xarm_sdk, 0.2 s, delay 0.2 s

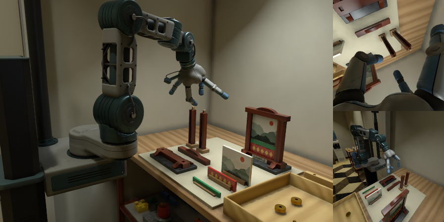R 514 -18 282, 49 21 -85, 76 37 53, 46, tips 0 -32 157, 124 0 138, 0 33 158, -124 0 138. Camera -208 -904 482, 53 82 -22, 84 -54 1
arm.set_servo_cartesian([514.1, -18.4, 282.4, 148.0, 1.4, 115.1])
arm.set_gripper_position(244)
arm.move_thumb(0.0, -32.0, 157.5)
arm.move_index(123.7, 0.0, 137.8)
arm.move_middle(0.0, 33.0, 157.7)
arm.move_ring(-124.2, 0.0, 138.0)

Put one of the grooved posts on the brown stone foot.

arm.set_servo_cartesian([524.3, 39.5, 227.9, 154.7, 19.4, 136.9])
arm.set_gripper_position(235)
arm.move_thumb(0.0, -31.5, 157.5)
arm.move_index(123.6, 0.0, 138.9)
arm.move_middle(0.0, 31.9, 157.7)
arm.move_ring(-123.7, 0.0, 137.5)
